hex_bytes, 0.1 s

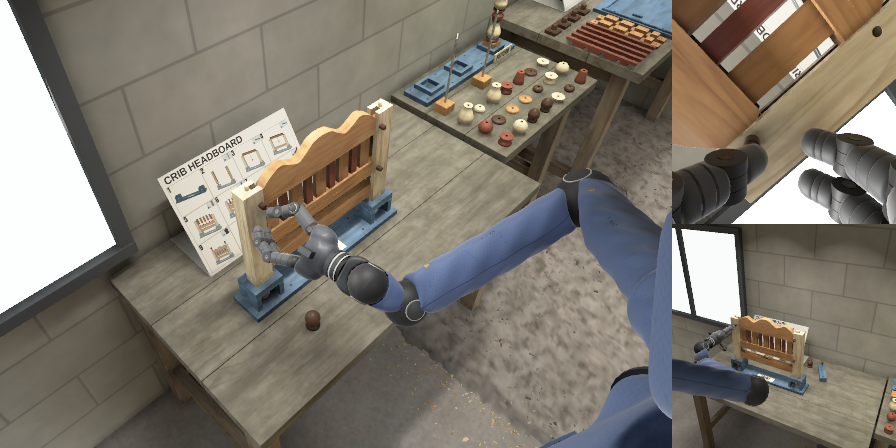R -134 852 778, -76 9 65, -41 70 -58, 21, tips 0 -23 177, 15 21 178, -15 21 178. Base. Camera 1889, 1 74 68, 100 -1 0

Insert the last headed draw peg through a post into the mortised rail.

8117B878A800800800DD5800800800800800800800800800800800800
